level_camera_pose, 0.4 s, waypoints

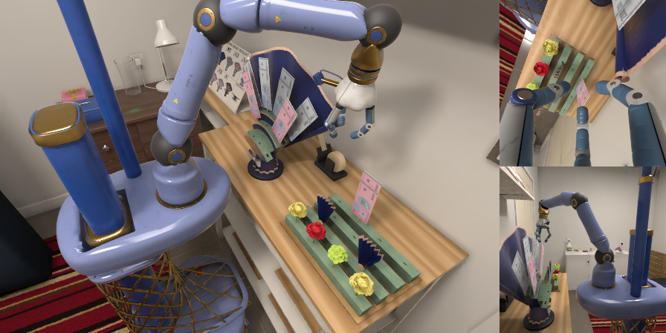R 228 386 586, -1 98 18, 89 -8 46, 40, tips 0 -28 146, 24 14 147, -25 14 147. Base. Camera 754, -1 65 76, 100 2 0
R557596397499598518589492546040t500500500i500500500m500500500 B500500500

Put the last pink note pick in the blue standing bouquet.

R584623389500600500588500547041i499499500m501500500
